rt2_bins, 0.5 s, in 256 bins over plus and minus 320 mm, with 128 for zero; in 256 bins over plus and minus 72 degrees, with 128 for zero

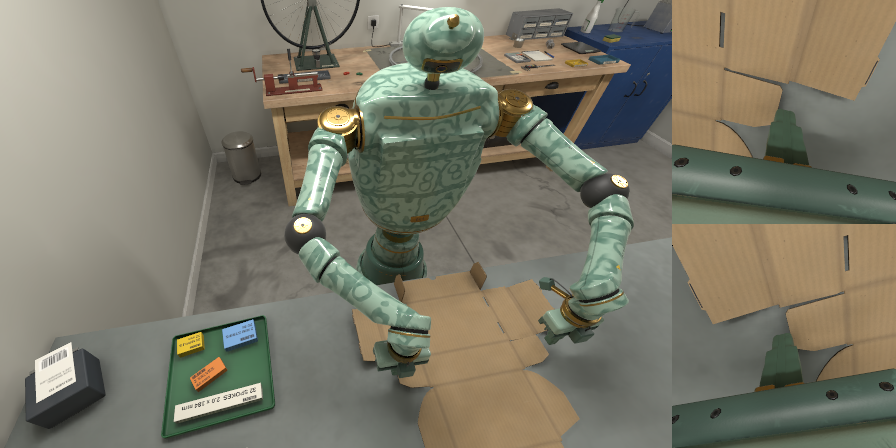R 557 -193 46, -1 -1 -100, 1 100 -1, 0. L 553 209 47, 0 2 -100, -2 100 2, 0. Base. Camera 808 -357 824, -69 9 -72, 16 99 -3

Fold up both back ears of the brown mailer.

0 128 128 118 128 128 128 255 128 128 118 128 128 128 255 128 128 128
